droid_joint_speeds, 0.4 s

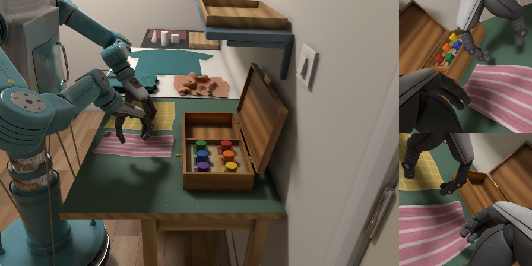R joints 68 51 -90 132 27 -66 64, 399 -126 71, 0 0 -100, 89 46 0, 50, tips 15 14 124, 21 79 125, 4 79 125. L joints 56 27 -77 121 24 -80 55, 404 8 71, 0 0 -100, -85 53 0, 51, tips 15 -14 124, 21 -79 125, 4 -79 125. Torso joints 290. Base. Camera 532 -979 583, 7 86 -50, 100 -6 5

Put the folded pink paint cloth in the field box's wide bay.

[-0.26, -0.26, -0.09, -0.17, -0.43, -0.21, 0.39, 0.48, 0.000, 0.000, 0.000, 0.000, 0.000, 0.000, 0.000, 0.000, 0.000, -0.17, -0.27, -0.14, -0.33, -0.31, 0.08, 0.12, 0.47, 0.000, 0.000, 0.000, 0.000, 0.000, 0.000, 0.000, 0.000, 0.000, 0.001, 0.000, 0.000, 0.000]
